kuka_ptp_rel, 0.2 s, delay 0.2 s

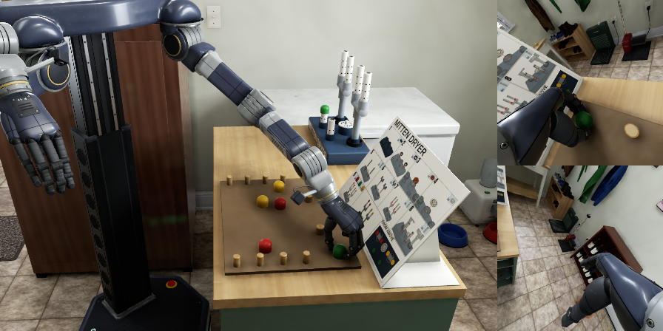R joints 70 79 -47 103 71 -100 19, 464 -362 370, 0 0 -100, 100 0 0, 96, tips 15 -12 123, 21 106 124, 4 106 125, -13 107 122, -28 104 102. L joints 15 58 -59 36 26 -48 37, 717 200 29, 0 0 -100, -98 -19 0, 29, tips 15 -24 125, 24 -69 126, 6 -68 125, -10 -40 66, -21 -39 60. Torso joints 701. Base. Camera 1194 -587 756, -63 61 -48, 69 72 1

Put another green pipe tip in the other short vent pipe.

L: PTP_REL {A1 0.24, A2 0.21, A3 0.11, A4 0.62, A5 0.05, A6 -0.66, A7 -0.11}
L: GRIP(12.6)
L: SET_thumb({thumb_x 0.9, thumb_y -10.1, thumb_z -2.2})
L: SET_index({index_x -0.9, index_y 4.4, index_z -0.5})
L: SET_middle({middle_x 0.0, middle_y 1.4, middle_z -1.1})
L: SET_ring({ring_x 0.0, ring_y 0.1, ring_z -2.7})
L: SET_little({little_x -0.3, little_y 0.0, little_z -2.1})
